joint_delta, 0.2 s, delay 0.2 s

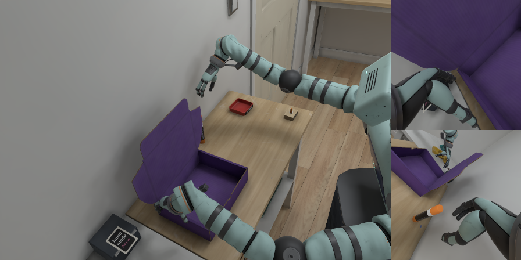R joints 92 50 -8 47 106 -108 -21, 736 -326 983, 25 0 -97, 53 84 14, 43, tips 13 11 104, 18 67 105, 3 67 105. L joints 93 42 -42 53 87 -81 29, 772 184 863, -1 0 -100, -94 34 1, 81, tips 13 10 103, 18 -89 104, 4 -90 105. Torso joints 105. Base. Camera 495 679 1723, 22 -70 -67, -97 -19 -12

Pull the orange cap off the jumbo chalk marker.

R587408414373389560653501t500500500i500500500m500500500 L465494497508471542489500t500500500m500500500
